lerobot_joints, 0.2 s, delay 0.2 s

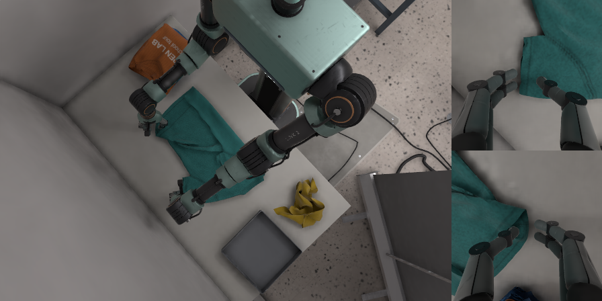R joints 1 -5 89 0 -81 42, 467 -189 37, 15 10 -98, 74 -67 4, 25, tips 0 -21 146, 12 21 146, -12 20 146. L joints 35 -9 40 3 -78 -34, 562 102 34, -8 -17 -98, -78 62 -4, 31, tips 0 25 146, 12 -24 147, -12 -24 147. Torso joints 870. Base. Camera 415 177 1322, -7 -7 -99, -74 68 0
{"right_j1.pos": 1.0, "right_j2.pos": -5.2, "right_j3.pos": 89.1, "right_j4.pos": 0.4, "right_j5.pos": -80.7, "right_j6.pos": 41.7, "right_grip.pos": 20, "right_thumb_x.pos": 0.0, "right_thumb_y.pos": -21.4, "right_thumb_z.pos": 145.7, "right_index_x.pos": 11.5, "right_index_y.pos": 20.6, "right_index_z.pos": 146.3, "right_middle_x.pos": -11.5, "right_middle_y.pos": 20.1, "right_middle_z.pos": 146.4, "left_j1.pos": 34.7, "left_j2.pos": -8.8, "left_j3.pos": 40.2, "left_j4.pos": 3.3, "left_j5.pos": -78.4, "left_j6.pos": -34.3, "left_grip.pos": 25, "left_thumb_x.pos": 0.0, "left_thumb_y.pos": 24.5, "left_thumb_z.pos": 145.5, "left_index_x.pos": 11.5, "left_index_y.pos": -23.6, "left_index_z.pos": 147.0, "left_middle_x.pos": -11.5, "left_middle_y.pos": -23.6, "left_middle_z.pos": 146.9, "t1.pos": 870.2, "forward.pos": 0.0, "left.pos": 0.0, "turn_left.pos": 0.0}

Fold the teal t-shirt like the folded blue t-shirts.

{"right_j1.pos": 1.7, "right_j2.pos": -5.1, "right_j3.pos": 85.0, "right_j4.pos": 0.1, "right_j5.pos": -77.8, "right_j6.pos": 41.9, "right_grip.pos": 20, "right_thumb_x.pos": 0.0, "right_thumb_y.pos": -21.7, "right_thumb_z.pos": 145.7, "right_index_x.pos": 11.5, "right_index_y.pos": 20.9, "right_index_z.pos": 146.4, "right_middle_x.pos": -11.5, "right_middle_y.pos": 20.4, "right_middle_z.pos": 146.5, "left_j1.pos": 39.4, "left_j2.pos": -8.6, "left_j3.pos": 29.2, "left_j4.pos": 3.5, "left_j5.pos": -72.5, "left_j6.pos": -34.2, "left_grip.pos": 25, "left_thumb_x.pos": 0.0, "left_thumb_y.pos": 24.7, "left_thumb_z.pos": 145.9, "left_index_x.pos": 11.5, "left_index_y.pos": -23.5, "left_index_z.pos": 147.1, "left_middle_x.pos": -11.5, "left_middle_y.pos": -23.5, "left_middle_z.pos": 147.0, "t1.pos": 870.2, "forward.pos": -0.1, "left.pos": 0.0, "turn_left.pos": 0.0}
